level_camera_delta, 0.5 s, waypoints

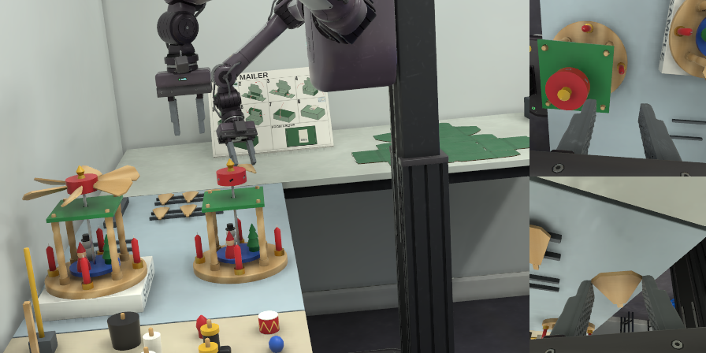R -112 565 2270, 17 78 -60, 92 9 39, 46. L -187 325 1630, 0 100 0, -100 0 -2, 40. Base. Camera 649, -2 26 96, 100 9 0

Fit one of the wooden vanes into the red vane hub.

R494438316495514516490 L499501499 B500500500
